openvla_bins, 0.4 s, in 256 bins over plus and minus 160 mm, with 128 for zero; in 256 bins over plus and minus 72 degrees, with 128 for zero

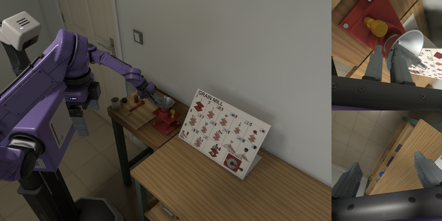R -213 21 714, 1 75 66, 7 -66 75, 94. L -47 -47 1429, 57 64 52, 82 -40 -41, 19. Base. Camera 1085, -1 -75 -66

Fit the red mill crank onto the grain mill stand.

128 128 128 128 128 128 255 102 116 131 134 140 145 51 128 128 128
